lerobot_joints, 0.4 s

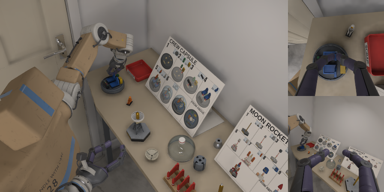R joints 79 26 -32 142 -62 -18 -159, 298 30 482, 28 96 -7, 94 -26 20, 32, tips 0 -25 146, 0 24 147. L joints -4 107 -56 70 -51 14 -62, 31 791 75, -33 25 -91, 70 71 -6, 0, tips 0 7 146, 0 -9 146. Torso joints 517. Base. Camera 562 -607 1362, -18 69 -70, 97 24 -2
{"right_j1.pos": 78.6, "right_j2.pos": 26.2, "right_j3.pos": -31.9, "right_j4.pos": 142.0, "right_j5.pos": -62.0, "right_j6.pos": -17.8, "right_j7.pos": -158.9, "right_grip.pos": 25, "right_thumb_x.pos": 0.0, "right_thumb_y.pos": -24.6, "right_thumb_z.pos": 146.2, "right_index_x.pos": 0.0, "right_index_y.pos": 23.8, "right_index_z.pos": 146.6, "left_j1.pos": -3.6, "left_j2.pos": 106.5, "left_j3.pos": -56.2, "left_j4.pos": 70.3, "left_j5.pos": -50.7, "left_j6.pos": 14.4, "left_j7.pos": -62.5, "left_grip.pos": 0, "left_thumb_x.pos": 0.0, "left_thumb_y.pos": 7.4, "left_thumb_z.pos": 145.6, "left_index_x.pos": 0.0, "left_index_y.pos": -9.2, "left_index_z.pos": 146.2, "t1.pos": 517.0, "forward.pos": 0.0, "left.pos": 0.0, "turn_left.pos": 0.0}

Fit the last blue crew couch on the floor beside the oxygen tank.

{"right_j1.pos": 78.6, "right_j2.pos": 26.3, "right_j3.pos": -31.9, "right_j4.pos": 142.0, "right_j5.pos": -62.0, "right_j6.pos": -17.8, "right_j7.pos": -158.9, "right_grip.pos": 26, "right_thumb_x.pos": 0.0, "right_thumb_y.pos": -24.7, "right_thumb_z.pos": 146.2, "right_index_x.pos": 0.0, "right_index_y.pos": 24.3, "right_index_z.pos": 146.2, "left_j1.pos": -3.4, "left_j2.pos": 106.7, "left_j3.pos": -56.5, "left_j4.pos": 70.5, "left_j5.pos": -50.6, "left_j6.pos": 14.5, "left_j7.pos": -62.4, "left_grip.pos": 3, "left_thumb_x.pos": 0.0, "left_thumb_y.pos": 10.8, "left_thumb_z.pos": 145.9, "left_index_x.pos": 0.0, "left_index_y.pos": -12.5, "left_index_z.pos": 146.3, "t1.pos": 517.0, "forward.pos": 0.0, "left.pos": 0.1, "turn_left.pos": 0.0}
